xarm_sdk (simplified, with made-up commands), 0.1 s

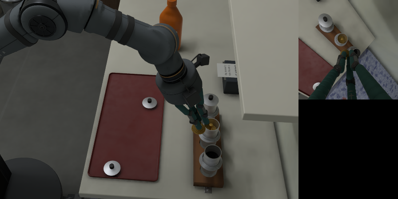R 769 -71 198, 40 1 -92, 92 0 40, 13. Camera 673 -662 979, -5 64 -76, 100 7 0
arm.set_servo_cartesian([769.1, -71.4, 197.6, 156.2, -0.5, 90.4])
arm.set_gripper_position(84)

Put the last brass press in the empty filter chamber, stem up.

arm.set_servo_cartesian([798.7, -104.9, 192.6, 155.7, -0.1, 84.9])
arm.set_gripper_position(0)
